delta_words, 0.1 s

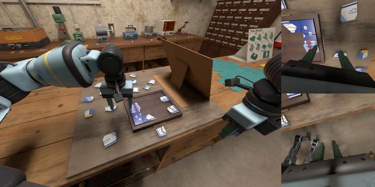R 272 285 140, 0 100 0, 94 0 34, 25. L -86 315 275, -1 100 2, -100 -1 -4, 69. Base. Head 10 41. Camera 388, 0 66 75, 100 0 0

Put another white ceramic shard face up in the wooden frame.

R right 0 L left 42 away 21 cw 10 B500500500
